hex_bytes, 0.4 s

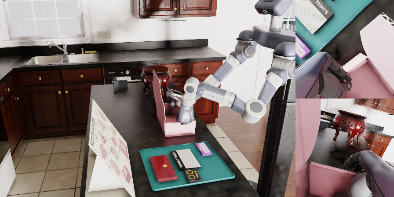R 115 713 1603, -44 84 32, 3 -34 94, 62, tips 16 6 124, 21 83 125, 4 83 125, -13 83 122, -28 85 110. L 153 656 1327, -17 64 75, 0 -76 65, 0, tips 17 -38 123, 21 -49 125, 5 -39 119, -11 -44 118, -28 -53 109. Base. Camera 750, -1 37 93, 100 2 0

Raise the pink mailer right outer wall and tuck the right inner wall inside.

7D37E78487F98068058597FB8257FD8008008008008008008008008008008008007FC8047FF800800800FFF800800800800800800800800800800800800800800800800800800
